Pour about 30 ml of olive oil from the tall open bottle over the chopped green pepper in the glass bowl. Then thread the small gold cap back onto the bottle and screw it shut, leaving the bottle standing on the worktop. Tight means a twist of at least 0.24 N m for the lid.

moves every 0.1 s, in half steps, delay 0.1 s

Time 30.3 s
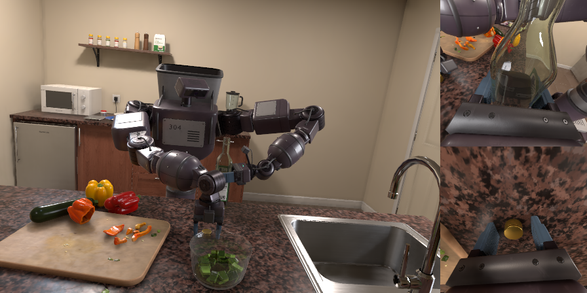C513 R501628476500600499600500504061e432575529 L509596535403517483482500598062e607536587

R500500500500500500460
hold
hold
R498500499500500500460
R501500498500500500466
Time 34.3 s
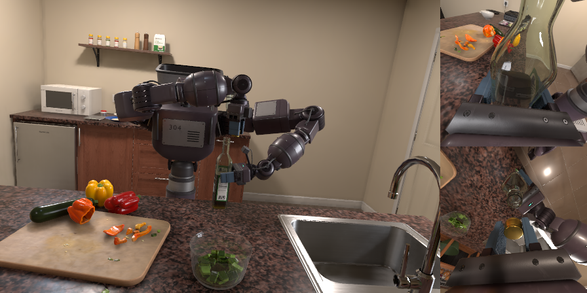C513 R519552532501600499540500592032e434526530 L509596535403517483482500598062e607536587

R501502503
hold
hold
hold
hold
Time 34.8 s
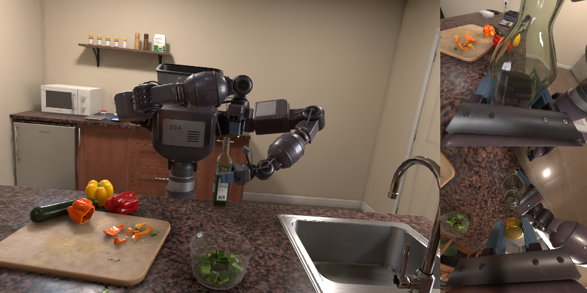C513 R519552533500600500539500592032e435526531 L509596535403517483482500598062e607536587

hold
R497500501
R495502504502500504500
R491504506503500507500e501492503
R490504508502500508500e498488503
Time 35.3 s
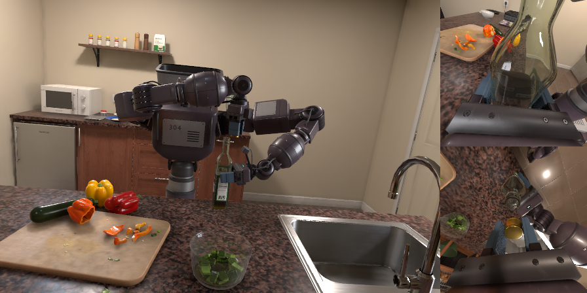C513 R519552533498600501539500592032e435526530 L509596535403517483482500598062e607536587

R490502508503500507500e498488503
R490502508504500508500e501492503
R491502506504500508500e501492503
R490504508503500507500e499494502
R488502507503500507500e499492502
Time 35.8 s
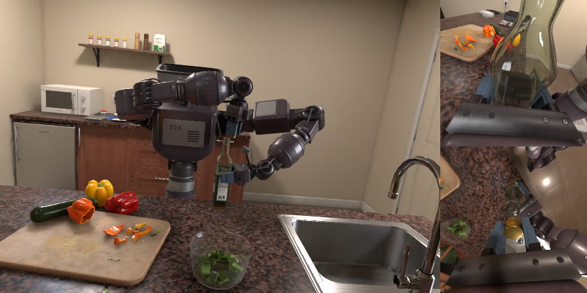C513 R516553535491600504539500592032e435524531 L509596535403517483482500598062e607536587

R489504505506500513500e506488506
R492508504508500520500e520482513
R495510504508500520500e521480516
R495506504506500513500e511482512
R493504503
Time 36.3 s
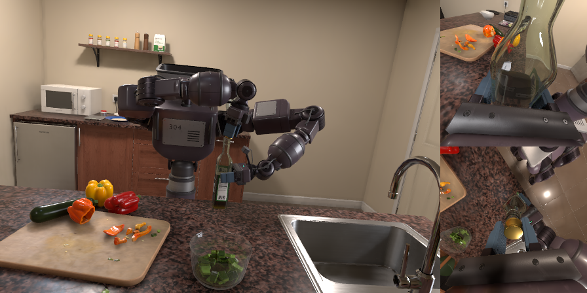C513 R514555536477597509539501592032e437520534 L509596535403516483482500598062e607536587

R492504502e492486502
R492502502e489482502
R492498504
R495500504
R497504501499500494500
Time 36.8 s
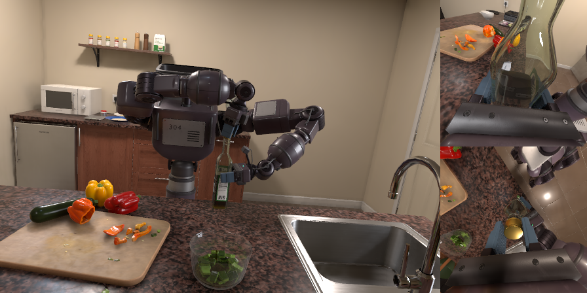C513 R511555537476597509539501592032e436516534 L509596535403517483482500598062e607536587

R500506500495500489500
R500506500494500484500
R500508500492500480500
R501510498490500479500
R501512498492500480500
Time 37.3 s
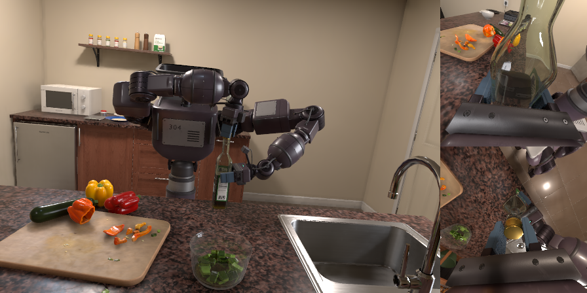C513 R511556537490599504539500592032e430516532 L509596535403517483482500598062e607536587

R501514498494500484500
R501518498497500491500e486520488
R501494498503500507500e509496504 L501498498
R502484501
R502490504501500503500
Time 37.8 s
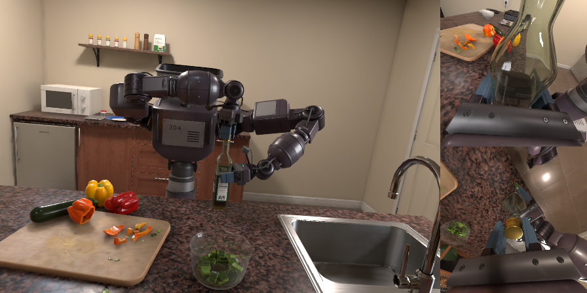C513 R511556537496600502539500592032e426518530 L509596535403517483482499598062e607536588

hold
hold
hold
R501502498
R499502497498500499500
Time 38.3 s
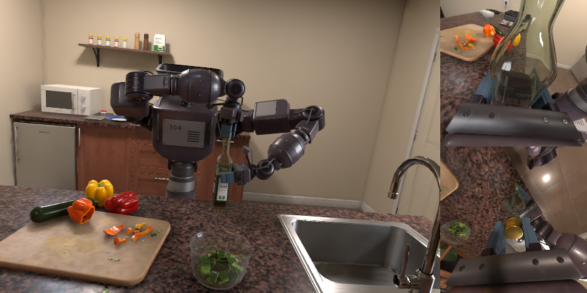C513 R512556537496600502539500592032e427516531 L509596535403517483482500598062e607536587

R499502497498500496500
R499502497
R499502497499500497500
R499504497498500496500
hold
